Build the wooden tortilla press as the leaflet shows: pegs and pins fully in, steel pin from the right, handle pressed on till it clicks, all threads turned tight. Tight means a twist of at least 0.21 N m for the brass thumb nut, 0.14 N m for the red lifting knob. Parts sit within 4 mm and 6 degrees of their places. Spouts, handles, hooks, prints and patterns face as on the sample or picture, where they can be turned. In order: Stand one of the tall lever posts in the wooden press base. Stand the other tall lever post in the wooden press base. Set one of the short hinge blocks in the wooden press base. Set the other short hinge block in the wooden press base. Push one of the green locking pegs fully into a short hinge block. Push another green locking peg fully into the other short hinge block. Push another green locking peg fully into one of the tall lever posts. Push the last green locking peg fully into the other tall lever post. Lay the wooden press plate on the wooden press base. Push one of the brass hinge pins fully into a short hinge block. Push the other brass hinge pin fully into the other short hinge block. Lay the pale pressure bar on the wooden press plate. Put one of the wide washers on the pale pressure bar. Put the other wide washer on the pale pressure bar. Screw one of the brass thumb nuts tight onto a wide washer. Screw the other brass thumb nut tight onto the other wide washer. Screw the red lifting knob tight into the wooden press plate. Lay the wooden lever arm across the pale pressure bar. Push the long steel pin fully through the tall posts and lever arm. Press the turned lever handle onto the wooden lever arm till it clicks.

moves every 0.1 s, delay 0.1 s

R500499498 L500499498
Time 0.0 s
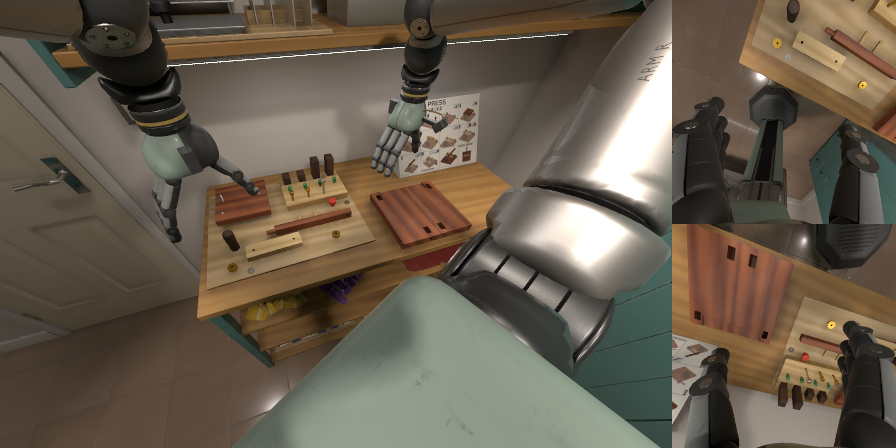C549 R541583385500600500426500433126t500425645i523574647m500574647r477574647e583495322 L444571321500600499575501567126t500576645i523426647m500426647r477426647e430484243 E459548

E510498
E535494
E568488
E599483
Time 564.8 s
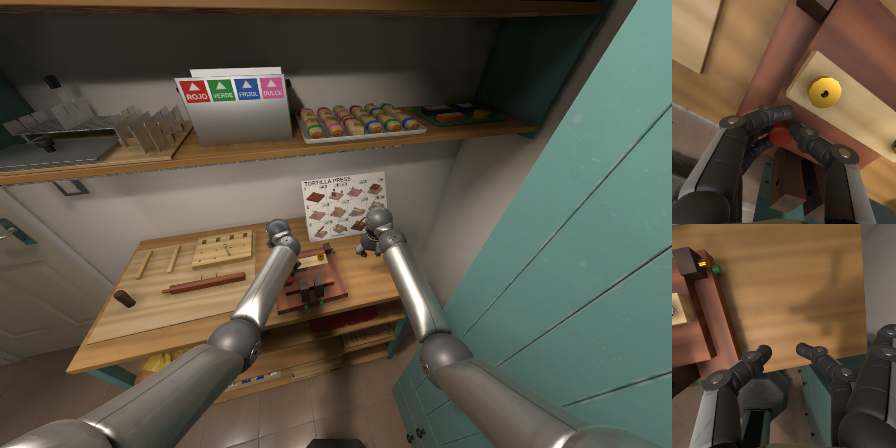C542 R532659389504595530599492514027t500477645i523601630m500522647r477601631e554623286 L454678376500600499572501569015t500514643i523501640m500481647r477483646e449618290 E500541

L502499499t500490496m500509497r500508497
L503498499501502499500t500501500m500500501r500500501
Li500499500m500499500r500499500
Lt500501500
L502500499501501500500i500498500m500501499r500500499
Lt500502499i500497500m500500499r500499499
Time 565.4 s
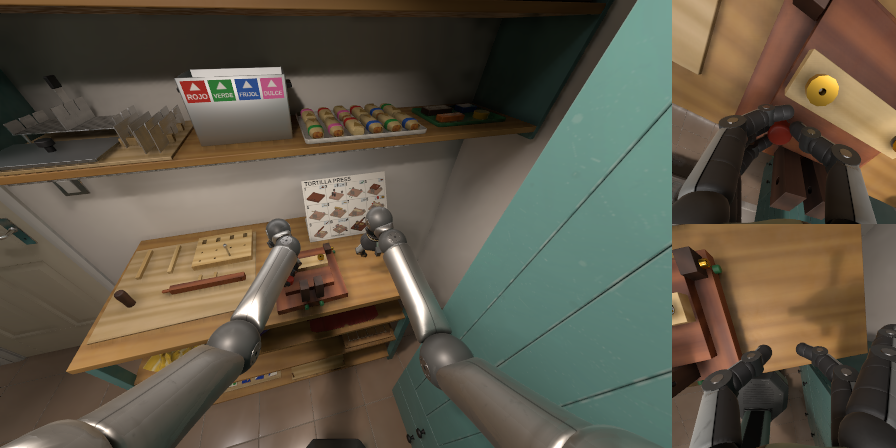C542 R532659390504595530599492514027t500477645i523601630m500522647r477601631e554623287 L454678377501600499574500568021t500515643i523501639m500478647r477480647e450618290 E500541

Lt500504500i500495501m500498500r500497500
Lt500505500i500496501m500498499r500497500
Lt500502500
Lr500499500
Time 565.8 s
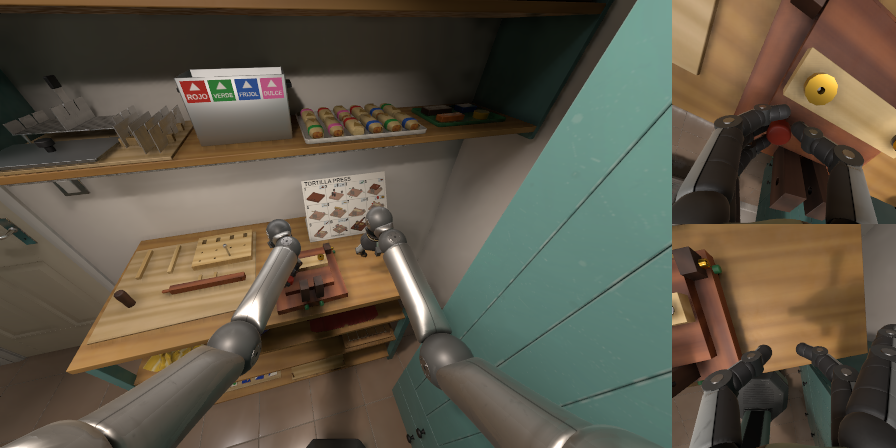C542 R532659390504595530599492514027t500477645i523601630m500522647r477601631e554623286 L455678377501600500574500567026t500518643i523497640m500475647r477478647e450618290 E500541

L499498498r500501500
Lm500501500
L498499498
L498498498t500503501i500491503
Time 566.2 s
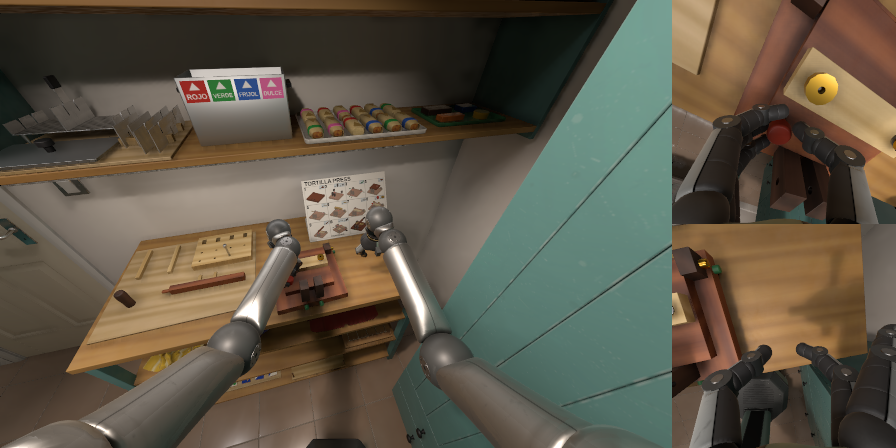C542 R532659390504595530599492514027t500477645i523601630m500522647r477601631e554623286 L454678376501600500574499567027t500519643i523496640m500475646r477478647e449618290 E500541

L498493498t500507502i500482505m500497501r500496500
L498487498t500508502i500481505m500497500r500495500
L499476497500501500500t500507501i500486503m500498500
L502466496500503500500t500502501i500494502m500502500r500501500
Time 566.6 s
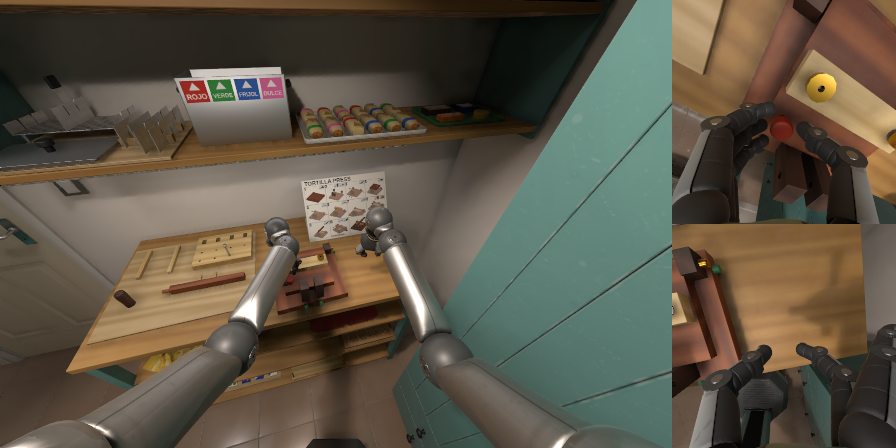C542 R532659389504595530599492514027t500477645i523601630m500522647r477601631e554623286 L454674376501600500574499567035t500525645i523479645m500473647r477474647e448619289 E500541

L512463492500509500500t500504500i500494501m500499500r500498500
L523467487500516500500t500505500i500494501m500497500r500496500
L536478481500522500500i500495500
L545491477500524500500
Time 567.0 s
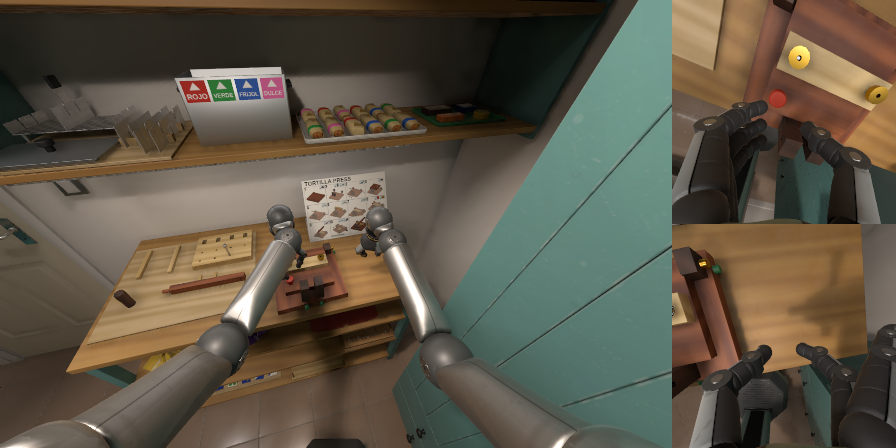C542 R532659389504595530599492514027t500477645i523601630m500522647r477601631e554623286 L461660372501600501585499553040t500529645i523472647m500471647r477472647e443619289 E500541

L540499480500521500500
L527502486500515500500
L513502492500507500500
L504501497500502499500
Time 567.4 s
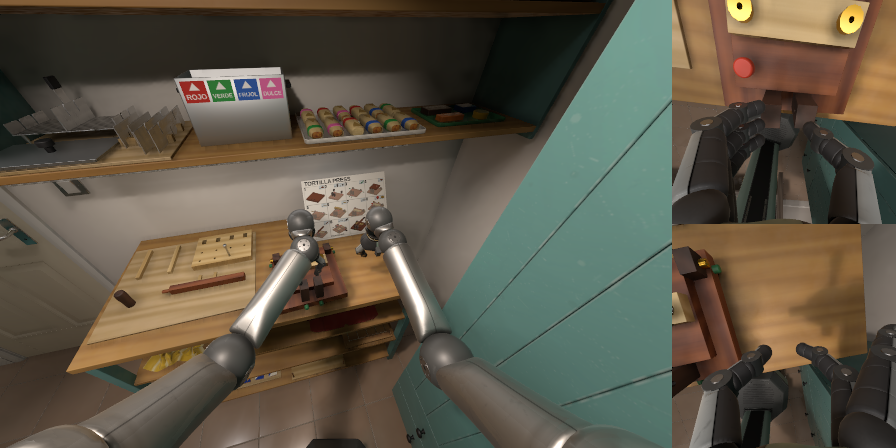C542 R532659390504595530599492514027t500477645i523601630m500522647r477601631e553623287 L475660365500600501596500528044t500531645i523470647m500470647r477470647e446622285 E500541

hold
hold
L500503496500501500500
L501508494500502501500
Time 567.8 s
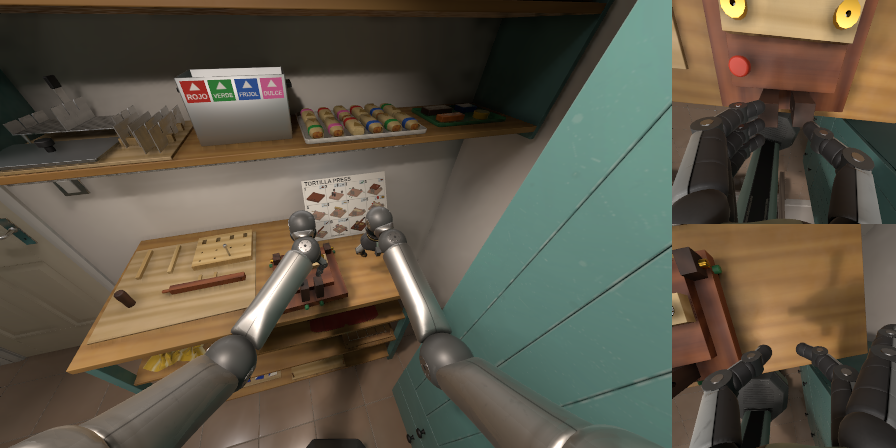C542 R532659390504595530599492514027t500477645i523601630m500522647r477601631e554622286 L476660365501600501596499527044t500531645i523470647m500470647r477470647e448623285 E500541

L502511493500502501500
L502512494
L501509495500501500500
L500505498
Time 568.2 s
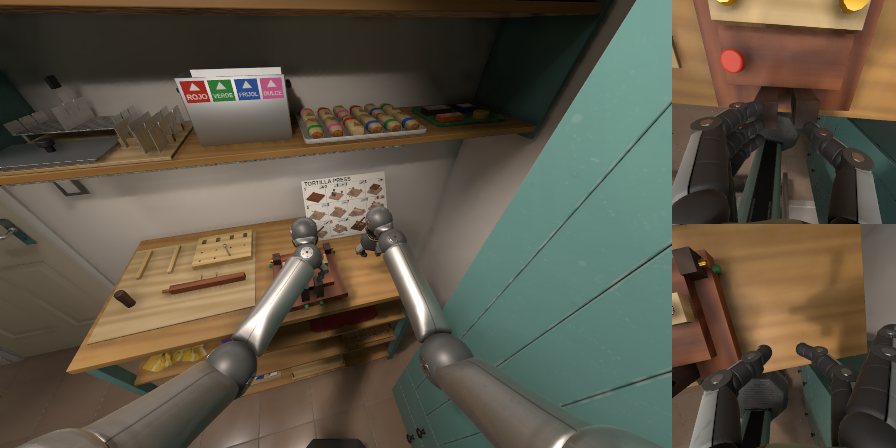C542 R532659390504595530599492514027t500477645i523601630m500522647r477601631e554623287 L477665363500600500597500525044t500531645i523470647m500470647r477470647e448625282 E500541

hold
hold
hold
L500503499
L500506498
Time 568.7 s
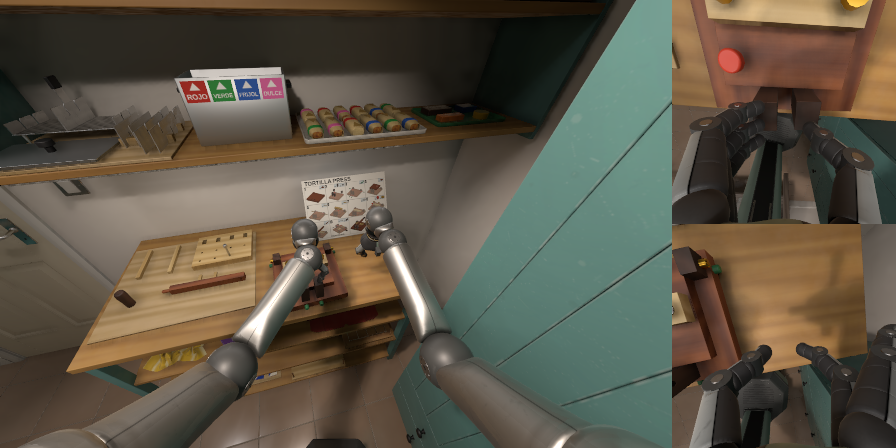C542 R532659390504595530599492514027t500477645i523601630m500522647r477601631e554622287 L477666363500600500597500525044t500531645i523470646m500470647r477470647e448625282 E500541

L500508498i500500501
L499511498
L499514498
L499516497
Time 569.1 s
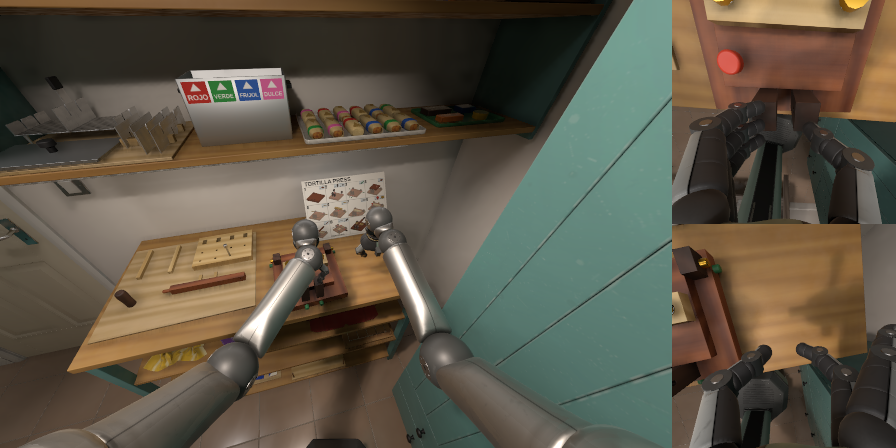C542 R532659390504595530599492514027t500477645i523601630m500522647r477601631e554623288 L477667364499600502597500524043t500531644i523470646m500470646r477470647e449625283 E500541

L499517497t500501501m500500502
L499518497
L498519497m500500502
Lt500502501i500500502
hold
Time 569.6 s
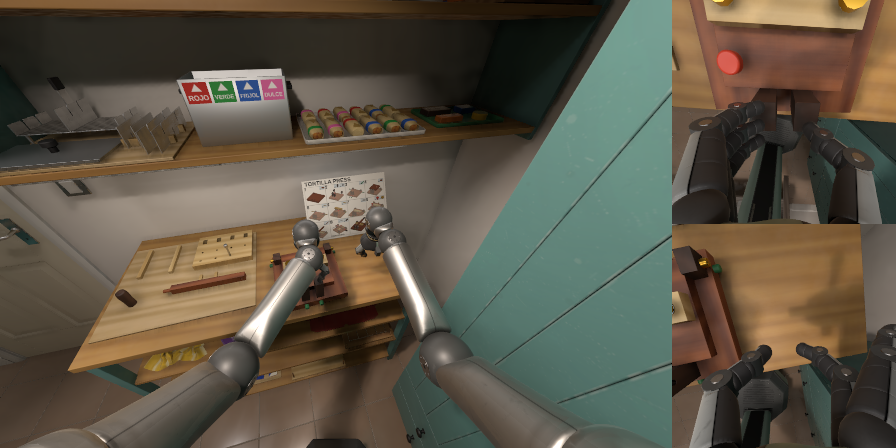C542 R532659391504595530599492514027t500477645i523601630m500522647r477601631e553622289 L477667365499600502597500524043t500531644i523470646m500470646r477470647e449625284 E500541

hold
Lt500506502i500496502m500496503r500497500
Lt500507502
Li500495502m500495503
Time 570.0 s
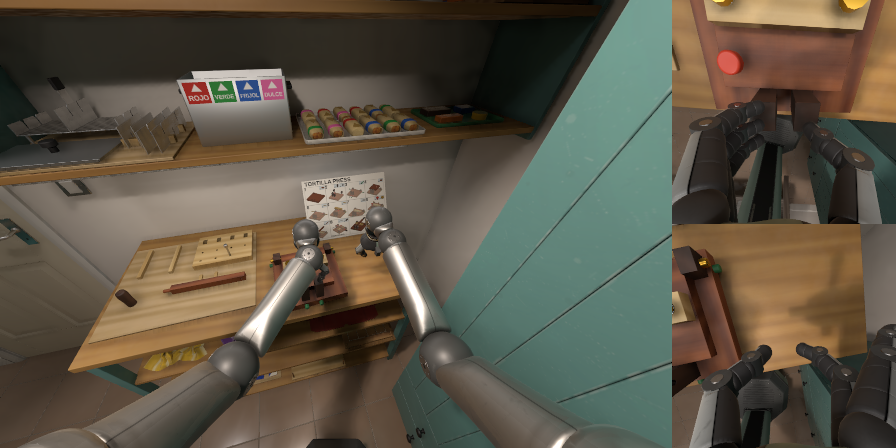C542 R532659391504595530599492514027t500477645i523601630m500522647r477601631e553622289 L477666365499600502597500524045t500531644i523469647m500468646r477469647e449625284 E500541

L499519497t500507501
L499518497t500508501
hold
Lt500508502
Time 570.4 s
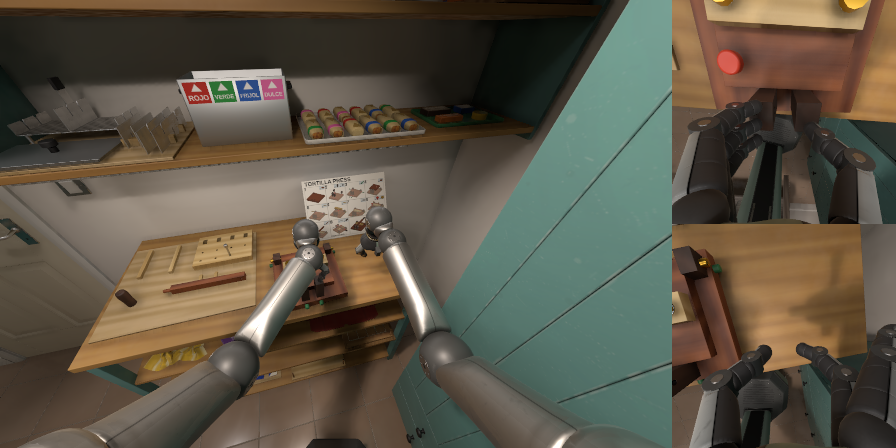C542 R532659391504595530599492514027t500477645i523601630m500522647r477601631e553622289 L477666365499600502597500524049t500533644i523467647m500467647r477467647e449625284 E500541

Lt500508502i500498501
hold
Lt500508502
Lt500508502
L499503500499500500500
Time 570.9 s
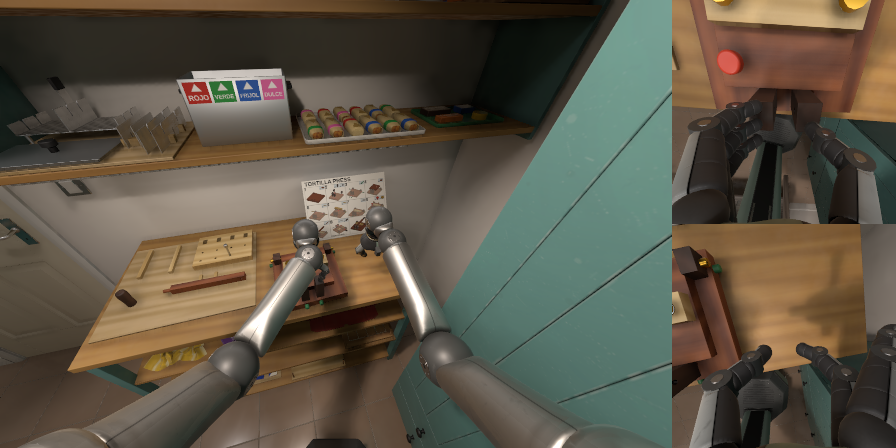C542 R532659391504595530599492514027t500477645i523601630m500522647r477601631e553622289 L477666365499600502597500525049t500534645i523467647m500467647r477467647e449625284 E500541

L499507498t500509501m500498501
L498504497499499499500i500500499
L495494495499498500500t500505500i500501499
L486486497501494499500t500496500i500504499m500504500r500504500
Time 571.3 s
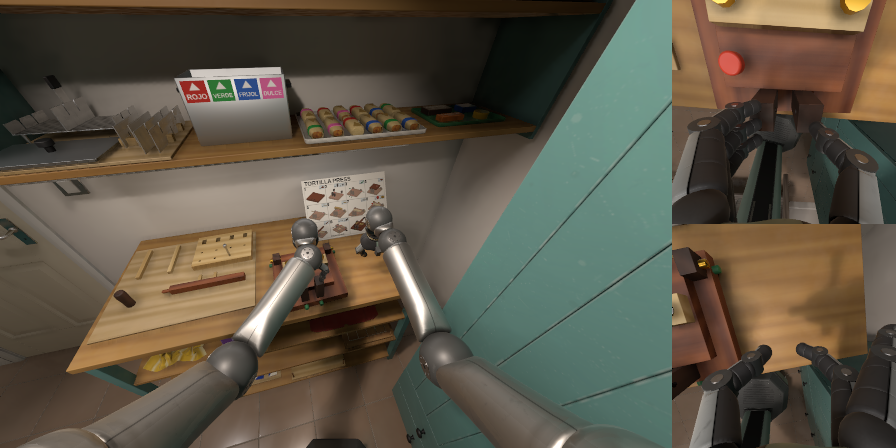C542 R532659390504595530599492514027t500477645i523601630m500522647r477601631e553622287 L476666363500600500597500525056t500540646i523466647m500466647r477467647e448625282 E500541

L472483501506487498500t500490499i500505500m500506499r500505500
L457490501508481497500t500488499i500505500m500507499r500505500
L446496502508476497500t500494499i500505500m500505499r500504500
L442499503506473498500t500494500
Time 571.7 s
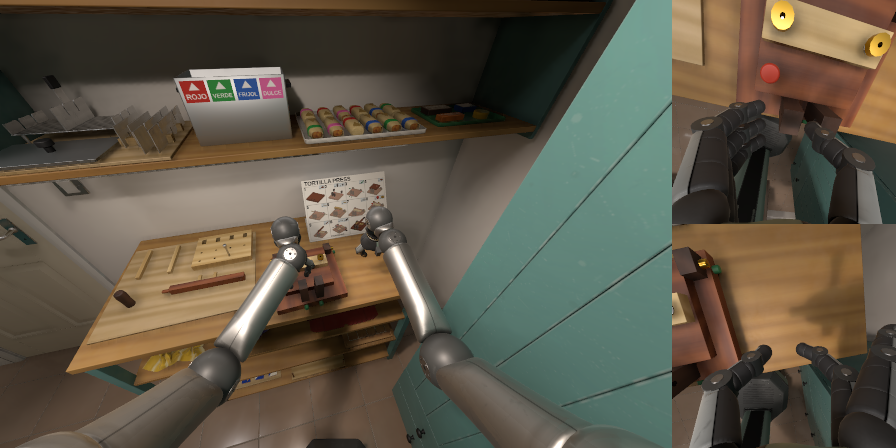C542 R532659390504595530599492514027t500477645i523601630m500522647r477601631e553623287 L463661364502600509589495545043t500532645i523471647m500472647r477472647e440627280 E500541

L441501503503473498500t500496499m500503499r500503499
L443501504501473499500t500487496i500507498m500507498r500507498
L444501503499473501500t500499500i500501500m500500501r500501500
L443501502497472502500t500501501m500499501r500499501
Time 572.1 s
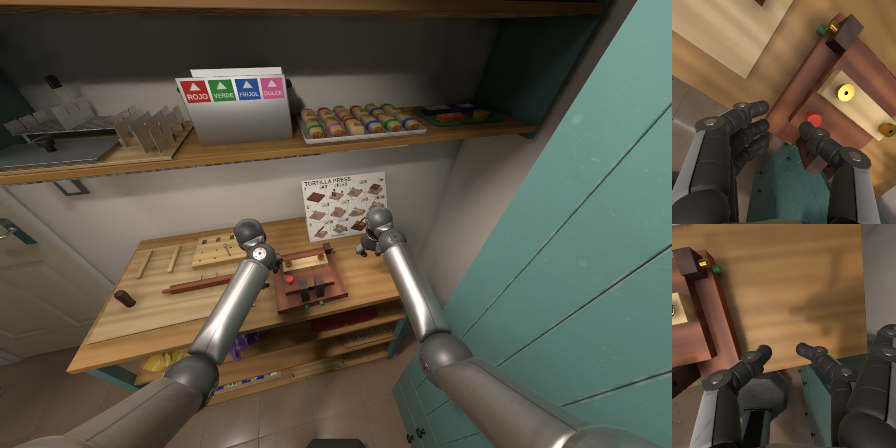C542 R532659390504595530599492514027t500477645i523601630m500522647r477601631e554622287 L437661366499599513563490577030t500524643i523476646m500477645r477477645e430628277 E500541

L444502502495471502500r500497501
L444502502494470502500m500499500
L444502502494469503500
L448503501495471504500
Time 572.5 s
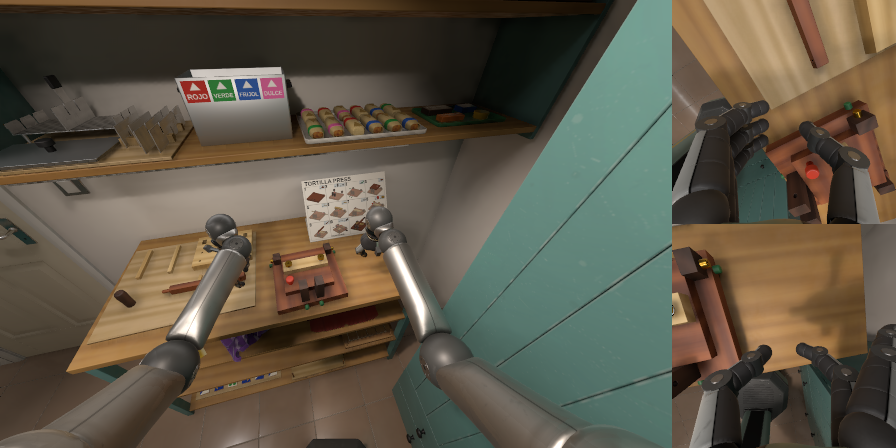C542 R532659390504595530599492514027t500477645i523601630m500522647r477601631e554622287 L413663367493600503525498597035t500527645i523475647m500474647r477474647e420622282 E500541

L450506501499472504500
L462508501501478503500
L476509500502485502500
L489507499501491502500
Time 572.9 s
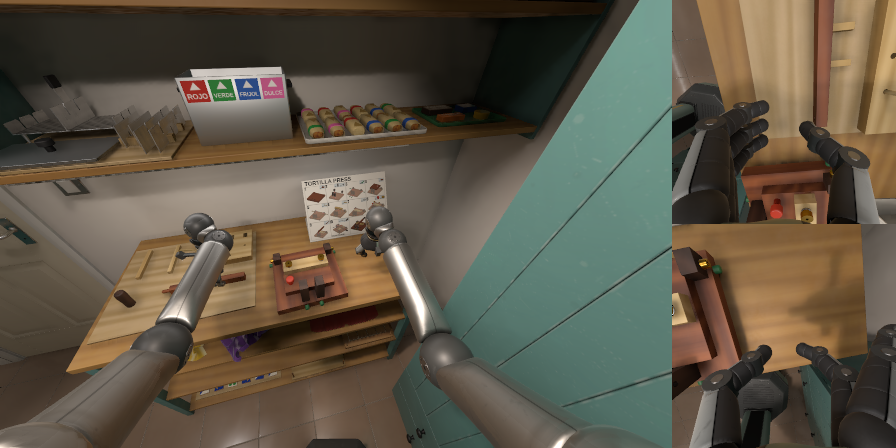C542 R532659389504595530599492514027t500477645i523601630m500522647r477601631e554623286 L393666368489599498487501599036t500527645i523474647m500474647r477474647e417616287 E500541

L497503498
hold
hold
hold
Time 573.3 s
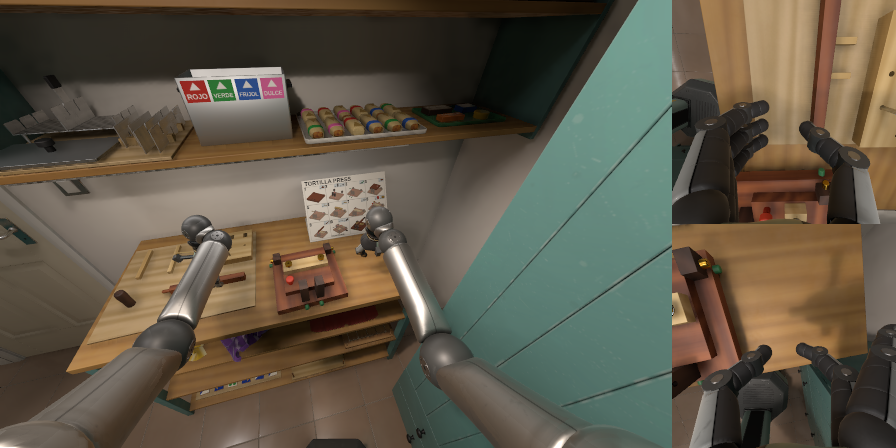C542 R532659389504595530599492514027t500477645i523601630m500522647r477601631e554623286 L391668368488599498482500598036t500527645i523474647m500474647r477474647e418615289 E500541

hold
L502499499
hold
L502498499501500500500
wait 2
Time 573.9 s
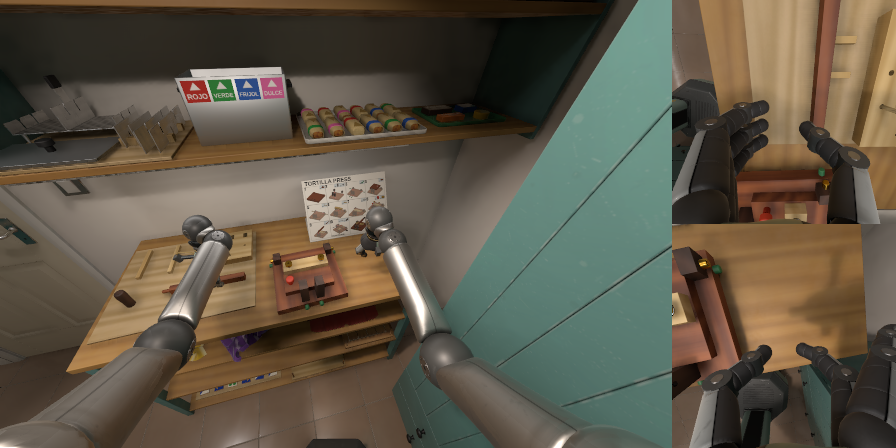C542 R532659390504595530599492514027t500477645i523601630m500522647r477601631e554622286 L391668368488599498482500598036t500527645i523474647m500474647r477474647e418615289 E500541

hold
B503501502
B512503507
B524506513
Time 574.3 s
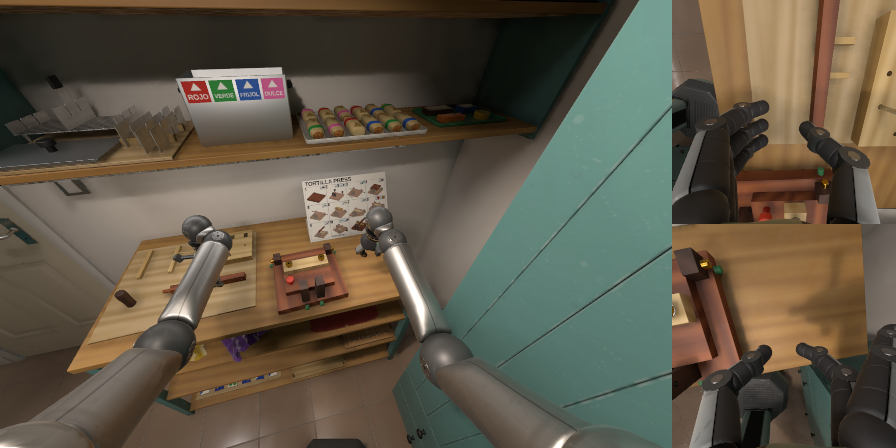C542 R532659390504595530599492514027t500477645i523601630m500522647r477601631e554623287 L391667368488599499482499598036t500527645i523474647m500474647r477474647e418616289 E500541

B533509518
B539511521
B539510521
B533509519
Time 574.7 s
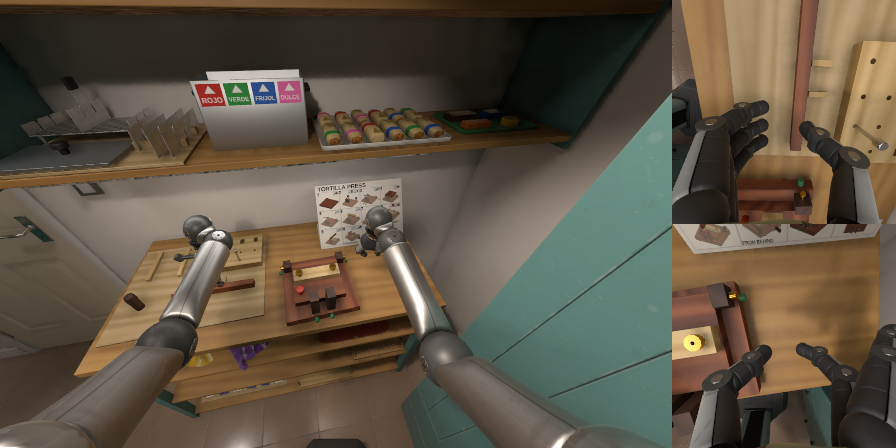C542 R532659390504595530599492514027t500477645i523601630m500522647r477601631e555622284 L391668368488599498482500598036t500527645i523474647m500474647r477474647e420615287 E500541

B523506514
B510503506
hold
hold
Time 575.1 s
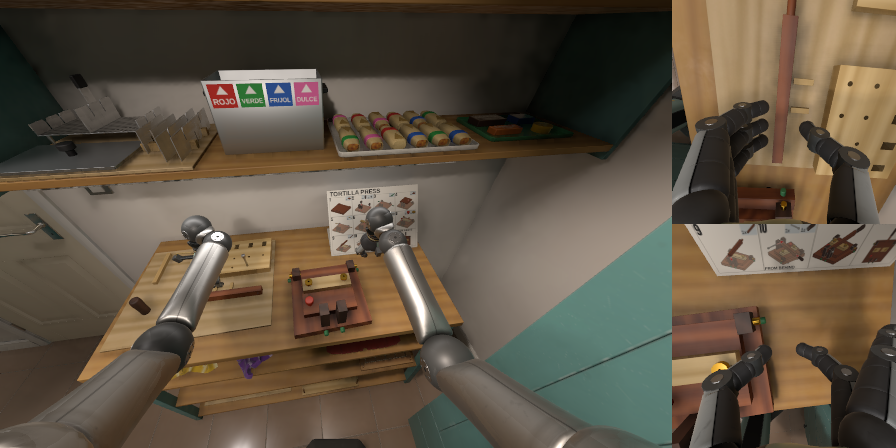C542 R533659388504595530599491514027t500477645i523601630m500522647r477601631e555623284 L392668366489599498482500598036t500527645i523474647m500474647r477474647e418616286 E500541

hold
hold
hold
hold
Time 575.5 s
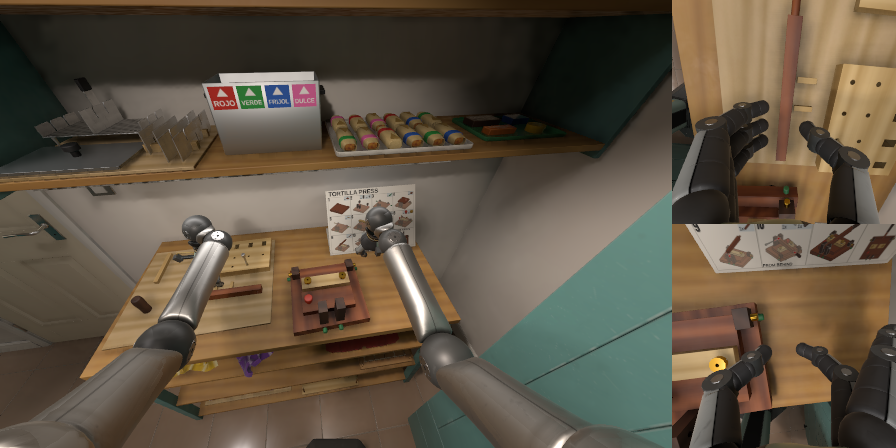C542 R532659390504595530599492514027t500477645i523601630m500522647r477601631e554623287 L391668368488599499482499598036t500527645i523474647m500474647r477474647e418616289 E500541

hold
hold
hold
L502505498
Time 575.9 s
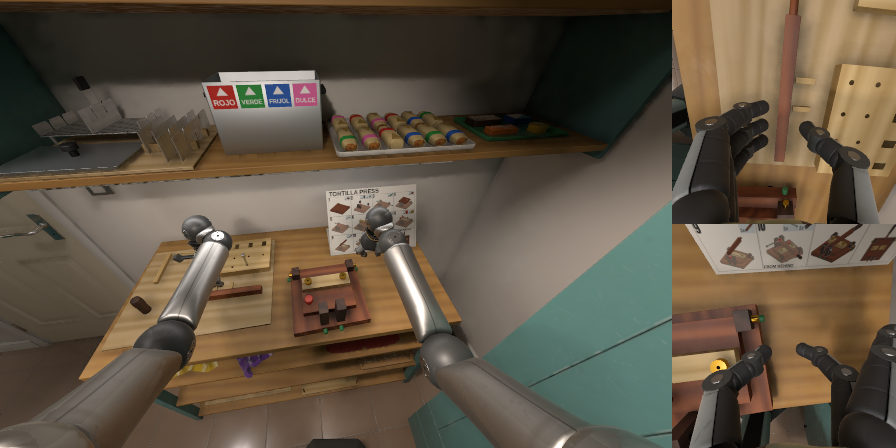C542 R532659389504595530599492514027t500477645i523601630m500522647r477601631e554623286 L391668368488599498482499598036t500527645i523474647m500474647r477474647e418616288 E500541

L502512499500500501500
L502515499
L502513499500500502500
L502508498
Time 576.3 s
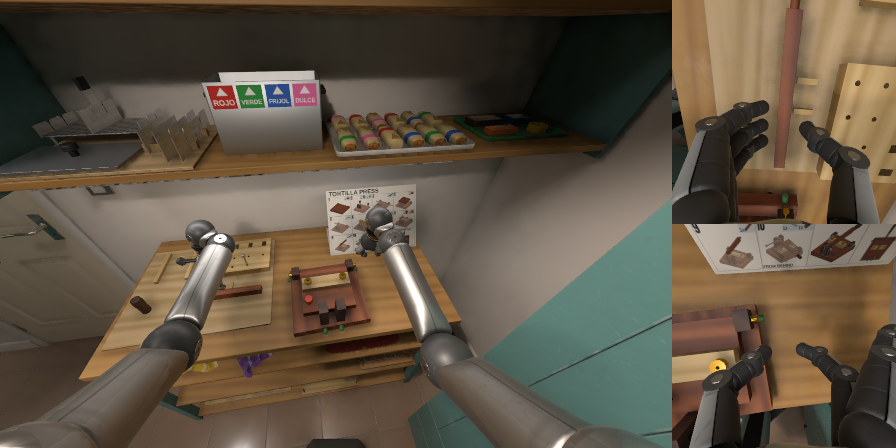C542 R532659390504595530599492514027t500477645i523601630m500522647r477601631e554622286 L392673368487599498482499598036t500527645i523474647m500474647r477474647e421616289 E500541

hold
L500498498500500500500
hold
L500499499
